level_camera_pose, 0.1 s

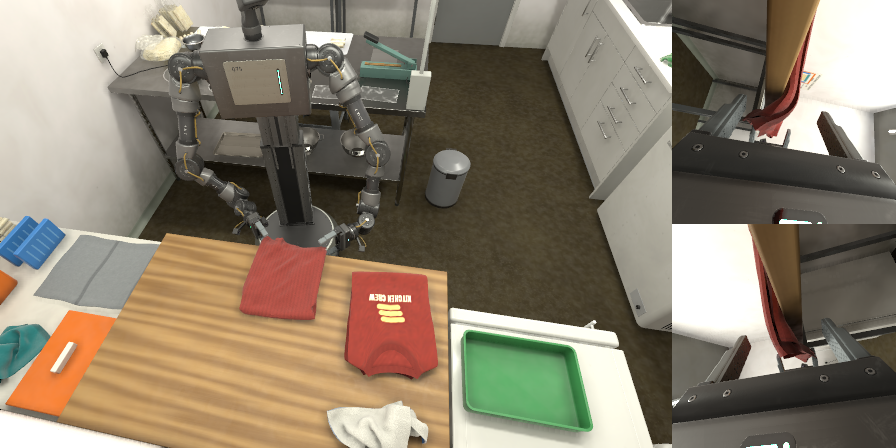R -312 1138 788, 56 0 -83, 0 100 0, 94. L -88 1137 747, -83 0 -56, 0 -100 0, 94. Base. Camera 1143, -2 79 61, 100 3 0
R422784447556500417500600500094 L478784437417500444500400500094 B500500500

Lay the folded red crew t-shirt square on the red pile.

R423784446557500418500600500073 L477784437417499444500400501073
